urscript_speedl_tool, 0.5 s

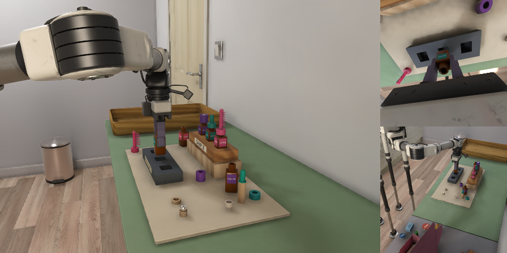R -89 259 786, 0 100 0, 32 0 -95, 29. Base. Camera 355, 0 27 96, 100 0 0

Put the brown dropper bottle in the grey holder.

speedl(in_tool([0.000, 0.002, 0.065, 0.00, 0.00, 0.00]), a=5)
rq_move(202)
set_base([0.000, 0.000, 0.000])
